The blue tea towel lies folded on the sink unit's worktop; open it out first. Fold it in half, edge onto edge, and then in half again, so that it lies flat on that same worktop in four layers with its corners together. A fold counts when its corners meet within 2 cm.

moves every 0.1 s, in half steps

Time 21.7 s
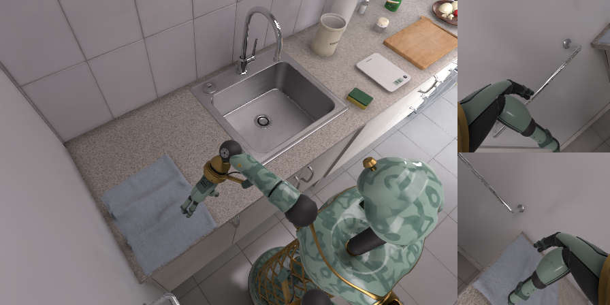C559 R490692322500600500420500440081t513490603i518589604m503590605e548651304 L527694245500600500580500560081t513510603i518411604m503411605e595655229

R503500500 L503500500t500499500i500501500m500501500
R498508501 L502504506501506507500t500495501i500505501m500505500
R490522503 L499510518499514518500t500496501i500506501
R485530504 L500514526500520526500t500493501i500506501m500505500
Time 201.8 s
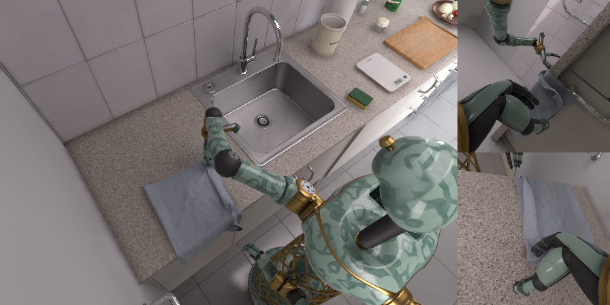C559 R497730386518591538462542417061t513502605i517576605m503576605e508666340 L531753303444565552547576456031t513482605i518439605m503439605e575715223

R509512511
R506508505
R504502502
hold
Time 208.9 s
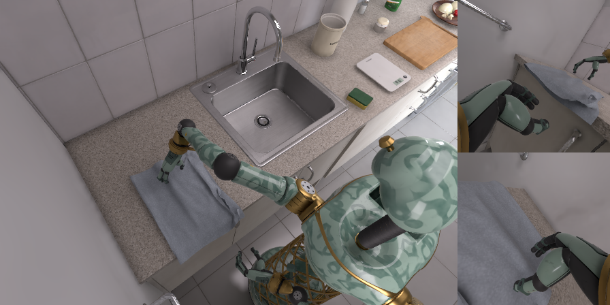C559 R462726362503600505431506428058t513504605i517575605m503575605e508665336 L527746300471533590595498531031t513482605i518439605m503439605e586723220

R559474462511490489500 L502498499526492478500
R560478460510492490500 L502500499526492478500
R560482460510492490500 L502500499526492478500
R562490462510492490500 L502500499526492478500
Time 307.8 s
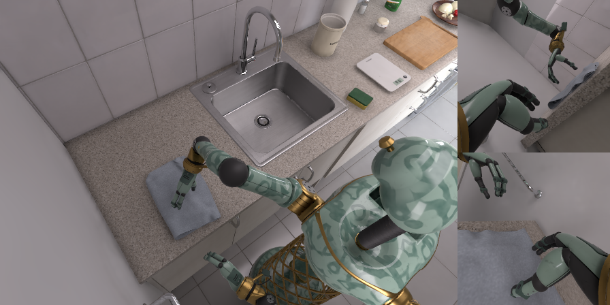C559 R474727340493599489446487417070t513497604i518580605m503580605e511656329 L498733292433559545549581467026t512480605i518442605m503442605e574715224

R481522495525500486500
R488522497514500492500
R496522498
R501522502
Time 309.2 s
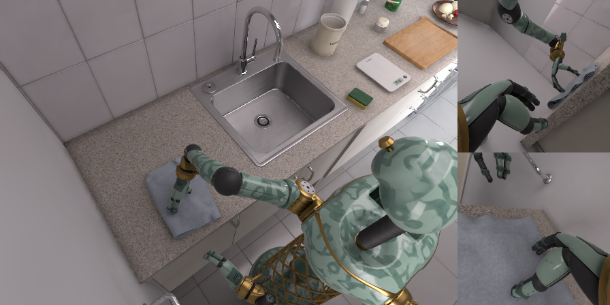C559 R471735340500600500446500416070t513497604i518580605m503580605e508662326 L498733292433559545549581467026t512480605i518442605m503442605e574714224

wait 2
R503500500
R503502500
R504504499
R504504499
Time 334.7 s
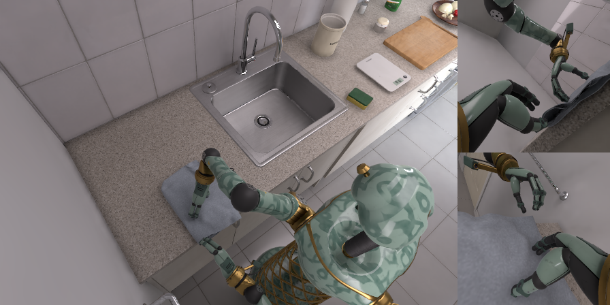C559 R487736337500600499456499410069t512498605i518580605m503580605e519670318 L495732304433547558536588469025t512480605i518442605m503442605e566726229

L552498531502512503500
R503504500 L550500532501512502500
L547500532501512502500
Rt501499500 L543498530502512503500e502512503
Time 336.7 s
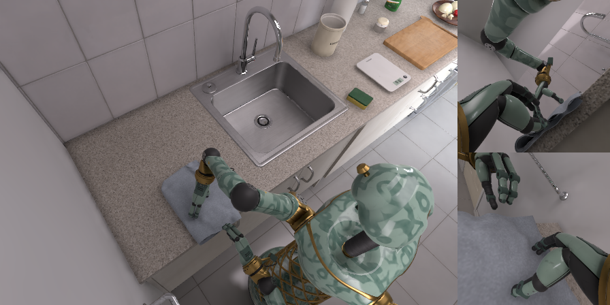C559 R487736337500600499456499410070t513498605i518581606m504581605e519670318 L512733315442542569527591467025t512480605i518442605m503442605e568730229

L540510522505512504500
L537510525505510504500
L530508525e505520514
R503504500i501500499 L523508523
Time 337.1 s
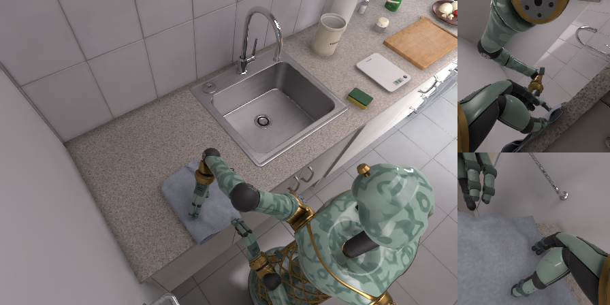C559 R487736337500600499456499410069t513498605i518580606m504581606e519670318 L518735320445539574523592469025t512480605i518442605m503442605e569735231

Rt500500499 L520506522
L514506522
Rt500499499i500501500 L500504520
Rm499500500 L492500519
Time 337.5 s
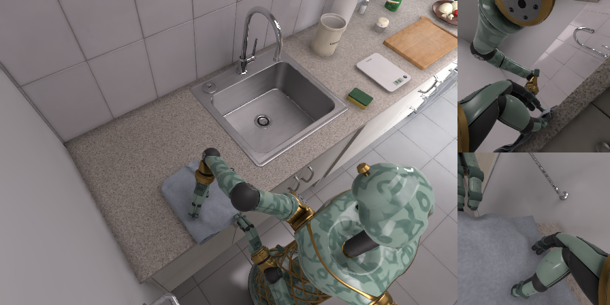C559 R487736337500600499456499410070t513498604i518581605m504581605e519670318 L519736325445539574523592469025t512480605i518442605m503442605e568736234

L489496516
L493492511
L498488507
L499482506
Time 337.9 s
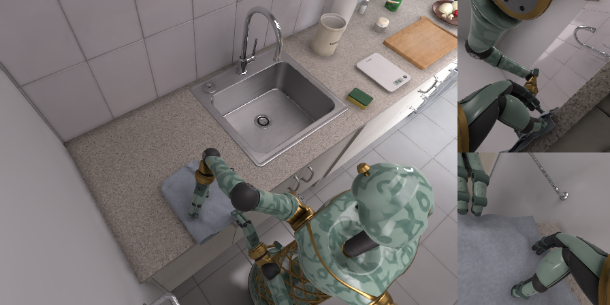C559 R487736337500600499456499410070t513498604i518581605m503581605e519670318 L518734328445539574523592469025t512480605i518442605m503442605e567735237

L499478506
L498480507
L498484507
L498486507
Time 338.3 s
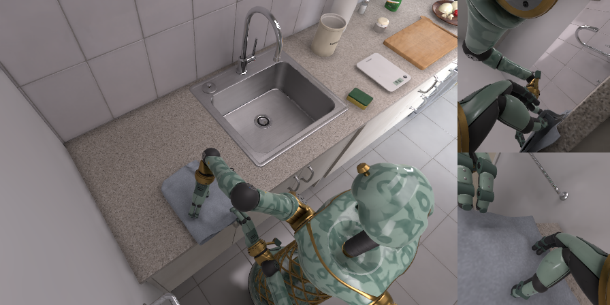C559 R487736337500600499456499410070t513498604i518581605m503581605e519670318 L517731329445539574523592468025t512480605i518442605m503442605e565731238

L498488507
L499490506
hold
Rt500501500
L503500500
Rt500501501
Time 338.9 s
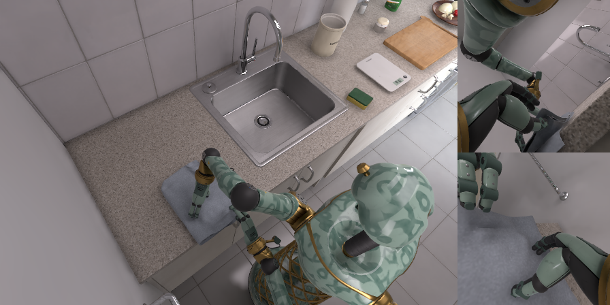C559 R487736337500600499456499410070t513498604i518581605m503581605e519670318 L516729330445539574523592469025t512480605i518442605m503442605e564730239

L503498500500496500500
L503498500500484500500
L504500502500476500500
R503506500 L507500502500474500500
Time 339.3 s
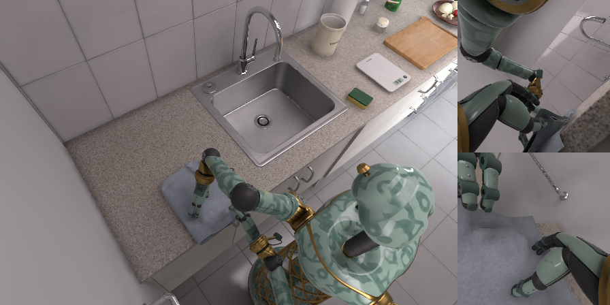C559 R487736337500600499456499410070t513498605i518581605m503581605e519670318 L516729330438539568527592471025t512480605i518442605m503442605e563728241

L506500501500472500500
R503504500 L503500500500472500500
L501500502498478501500e500512526
Rt500500499 L503500500498488501500
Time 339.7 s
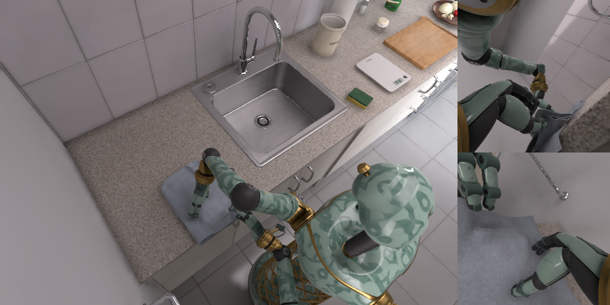C559 R487736337500600500456500410070t513499605i518581605m503581605e519670318 L516729330426539554532592477025t512480605i518442605m503442605e563729246

R502506499
Rt500499499
hold
R503504500i499500500m500500501
L502502496500508500500
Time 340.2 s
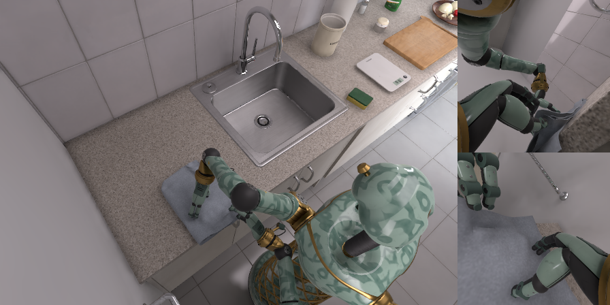C559 R487736337500600499456499410070t513498604i518581605m503581605e519670318 L516729330425539553532592477025t512480605i518442605m503442605e563730246

L504506495502520499500
L507508492503526500500
Rt500500501 L505508491501528502500
L505506491500528500500
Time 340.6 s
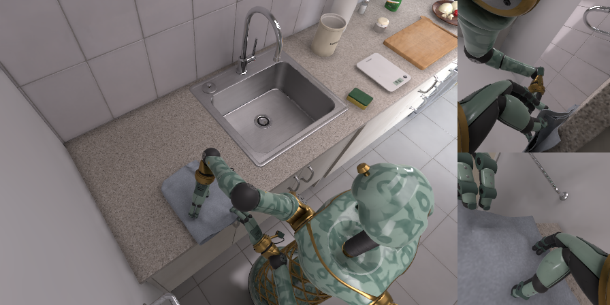C559 R487736337500600499456499410070t513498604i517581605m503581605e519670318 L517730329435539566527592473025t512480605i518442605m503442605e564729240

L505506491500528500500
L510514487500520500500
R503506500 L514520482
L517516476e517520479
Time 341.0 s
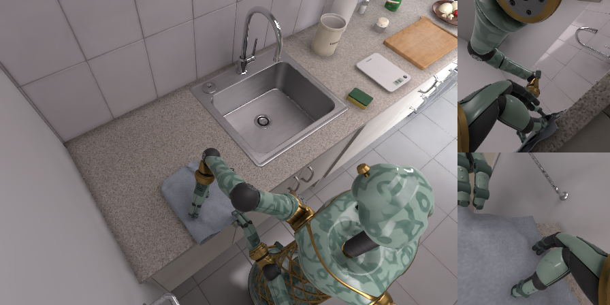C559 R487736337500600499456499410070t513498605i517581605m503580605e519670318 L519733326445539574523592469025t512480605i518442605m503442605e566732235

L515510473
R503504500m501500500 L497502467499496498500
L473496462495490496500
L458492459494488495500
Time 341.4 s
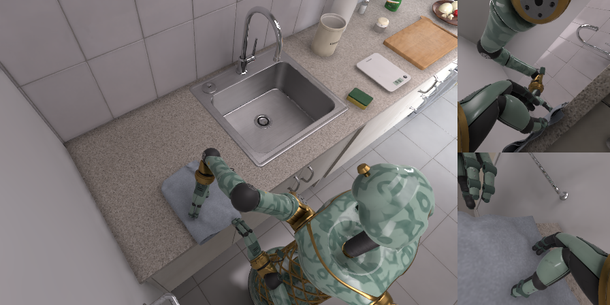C559 R487736337500600499456499410070t513498605i517581605m504580605e519670318 L517734319443541571526591468025t512480605i518442605m503442605e568732230

Rt500500499 L455490459494488495500
R504506499 L451492460495486496500
L442494461498482497500
R503504500m500501500 L436496464498480497500
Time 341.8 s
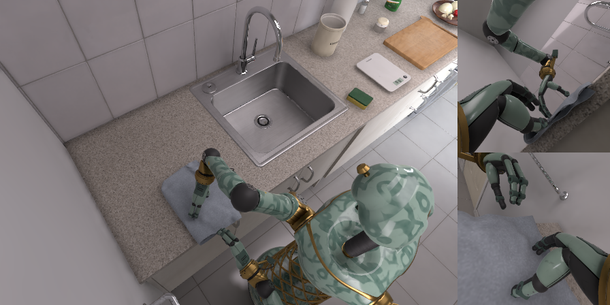C559 R487736337500600499456499410070t513498604i517581605m504581605e519670318 L505733310438545564532589468025t512480605i518442605m503442605e567727228

Ri501500500 L436496464496480498500
L456496473499486498500
L486498488
R504506499 L500500497
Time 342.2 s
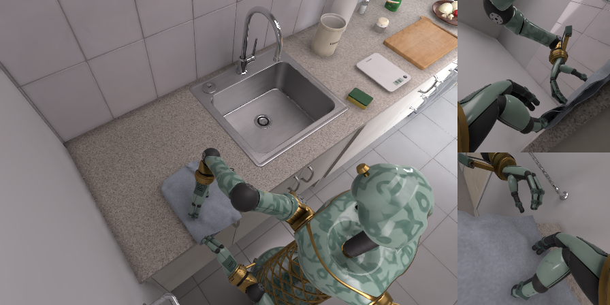C559 R487736337500600499456499410071t513498604i518581605m504581605e519670318 L495732304433547557537588470025t512480605i518442605m503442605e566725229

Rm499500501
R503504500i500499500
R503492500t500501501 L498500507498500501500
R503476500i500499501 L492502516e493508521
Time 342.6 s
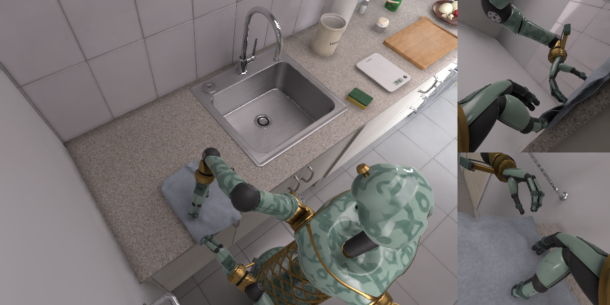C559 R487735337500600499456500410070t513498604i518580605m503581606e519670318 L494733305432547556536588470025t512480605i518442605m503442605e565725230

R508470519494500502500 L492502519e493508523
R516474546483504508500 L497500515e495506519
R521480562477504513500t500499500i500500499 L500496513498500501500e495504516
R522484567477504513500 L499496511
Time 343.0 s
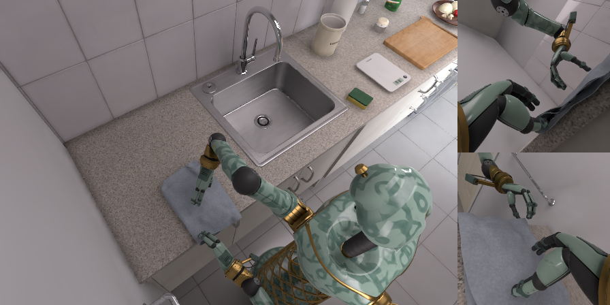C559 R490730347493599487455485412069t513498605i518580606m503581606e521668329 L492733308432547556536588469025t512480605i518442605m503442605e564726234

R520494565477504513500 L496496511
R521506560477502513500i500501500 L493496511
R516512541485500509500 L493498511
R508512514 L495498509
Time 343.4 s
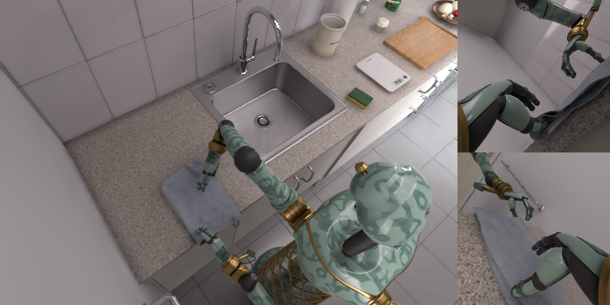C559 R492731358486595473456469416071t512498605i518581605m503581606e522671346 L489732311432547556536588469025t512480605i518442605m503442605e563726237

R504510499500500500500 L495498506
R505510496 L496496508
hold
R503502500 L504498505
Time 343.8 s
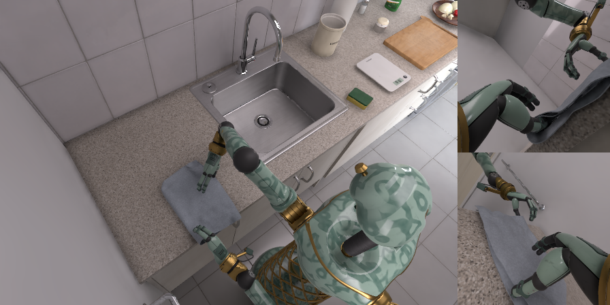C559 R493733358486595473455470416071t512498605i518581605m503581606e521672346 L488732312432547556536588469025t512480605i518442605m503442605e562726240

hold
hold
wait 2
L506498498
L509496498
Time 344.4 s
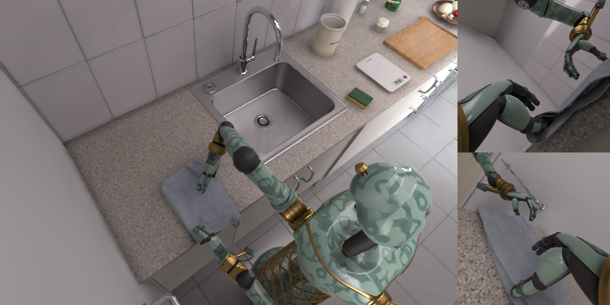C559 R492733358486595473455470416071t512498605i518581605m503581606e521672346 L488732313432547556536588469025t512480605i518442605m503442605e562726240

hold
hold
L504498499
R504504499
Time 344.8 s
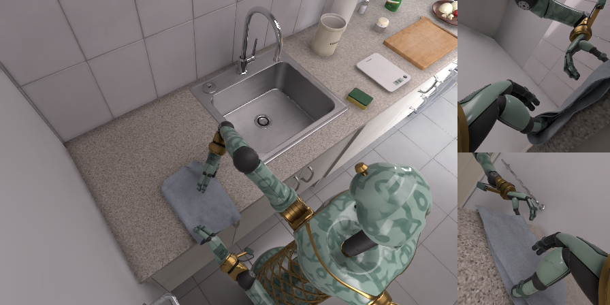C559 R493733358486595473455470416071t512498605i518581605m503581606e521672346 L488732312432547556536588469025t512480605i518442605m503442605e562726240

R504510499
R502510499
hold
Rt501500500
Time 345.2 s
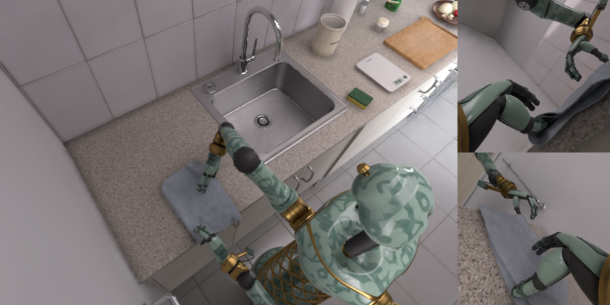C559 R493734358486595474455470416071t512498605i518581605m503581606e521672347 L489732312432547556536588469025t512480605i518442605m503442605e562726240

R502504499
hold
R503504500
Rt501501499
hold
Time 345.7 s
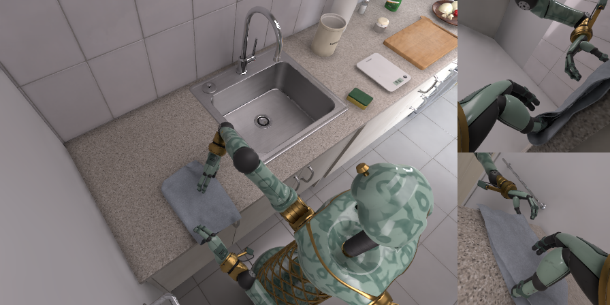C559 R493734358486596474455470416070t512498605i518581605m503581606e521672347 L488732312432547556536588469025t512480605i518442605m503442605e562726240

Lt500497499m500501500
Rt501501500 Lt500493499i500504500m500505500
R503502498 L504496499
Li500504500m500505500
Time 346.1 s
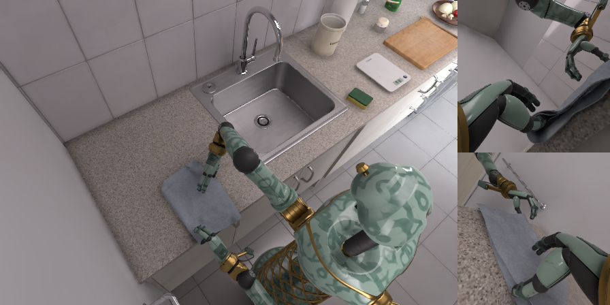C559 R493734358486595474455470416070t513498604i518581605m503581606e521672347 L488732312432547556536588469017t512475604i518444605m503446605e562726240

Rt501500501 L504496499t500497500i500504500m500505500
Lt500497500i500504500m500505500
L506500501i500504500m500505500
L506502501t500497500i500504500
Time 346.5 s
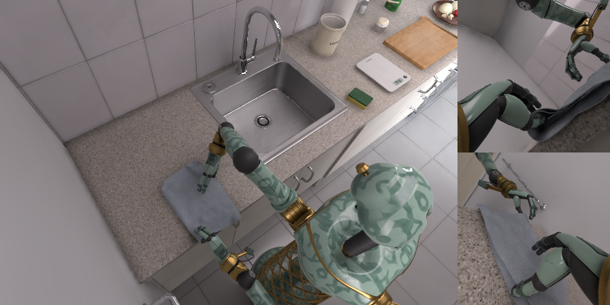C559 R493734358486595474455470416070t512498605i518581605m503581606e521672347 L488731312432547556536588469009t512471604i518449605m503451605e562726240

L504504502t500497500i500504500
L503504500i500501500
Lt500501500
R502502499 Lt500499500i500501500m500501500
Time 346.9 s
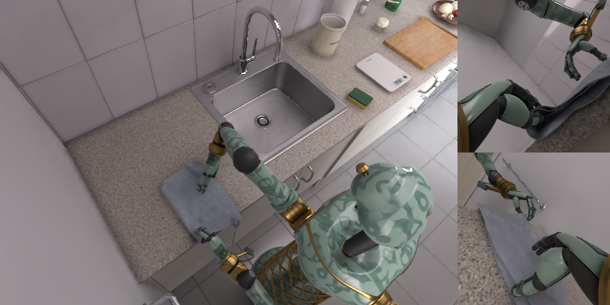C559 R493734358486595474455470416070t513498605i518581605m503581606e521672347 L488732312432547556536588469005t513469604i518451605m503453605e563726240

Lt500501500i499500500
Rt501500500 Lt500498500i500501500
R504502499 Lt501494498i500504499m500502499
Lt501490497i500506498m500503499
L503498498505500494500t500501500i500499500m500500501
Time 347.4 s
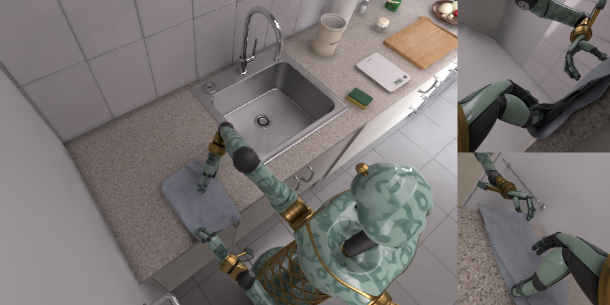C559 R493734358486595474455470416070t513498605i518581605m503581606e521672347 L488732312432548556537588470000t513465603i518454605m503455605e562726240

L499498493516500485500t500499500i500501500m500501500
L498498491521500481500t500495498i500504499m500502499
L497498490521500481500t501492497i499506498
L495496491521500481500t501493498
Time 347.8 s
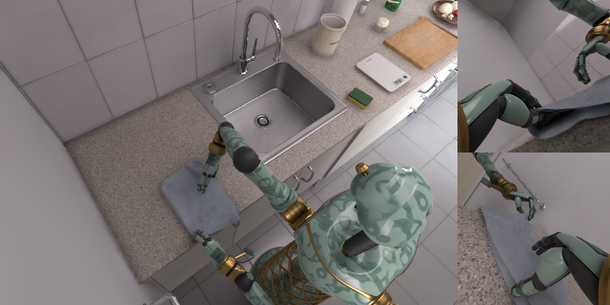C559 R493734358486595474455470416070t513498605i518581605m503581606e521672347 L487732311439548563549586483000t513465603i518454605m503456604e563728240

L497496492521500478500i499504498
L498498491521500478500t501494498
L497498490521500481500t501496499i500504499
L497498490521500481500i500503499
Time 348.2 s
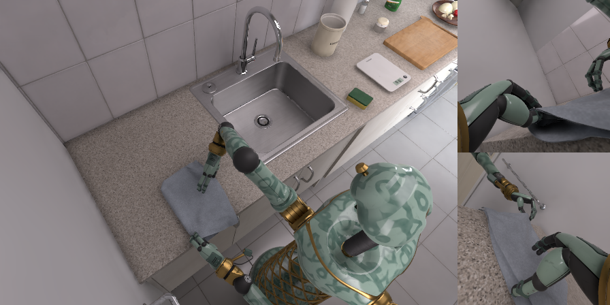C559 R493734358486595474455470416070t513498605i518581605m503581606e521672347 L485732309447546571562578496000t513465603i517454605m503456604e563729240

L497498492521500481500t501497499m500501500
L497498492521498481500t501498499i500502499
Rt500499500 L497498490522498480500t500499500
L497500490521498481500t501500500i500501500m501500500
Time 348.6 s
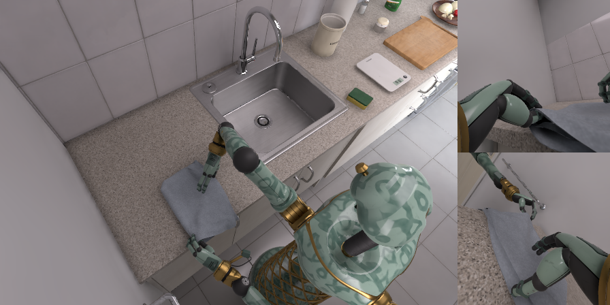C559 R493734358486595473455470416070t513498605i518581605m503581606e521672347 L484732307453541578573568509000t513466604i517454605m503456605e563729240

L495502491521498481500
L495502491521496481500
L497500490521496481500t500501500
L497500490521498481500m499500500
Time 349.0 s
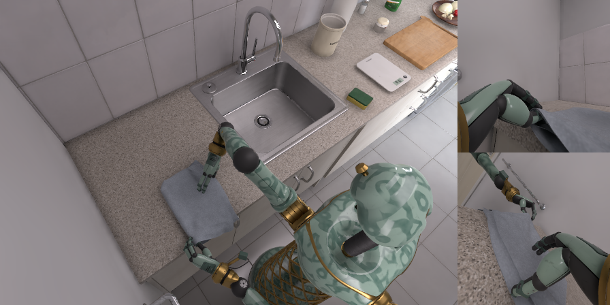C559 R493733358486595473455470416070t513498605i518581605m503581606e521672347 L482732305457534583582554520000t513467604i517454605m504456605e563729240

L495502491522498480500
L495502491522498480500t500499500
Rt501499499 L495502491521496481500
L499500493516498488500
